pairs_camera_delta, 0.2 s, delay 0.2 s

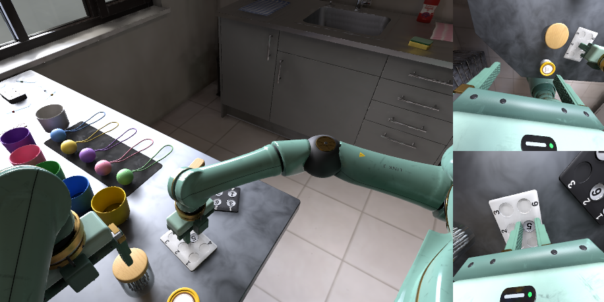R -91 218 753, -7 68 73, 69 -49 53, 25. L -206 207 442, 2 73 68, 68 -51 53, 110. Camera 689, -1 -73 -68

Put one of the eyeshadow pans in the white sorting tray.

R: position x=+0 y=+0 z=+1 grip=+15 | L: position x=+0 y=+0 z=+0
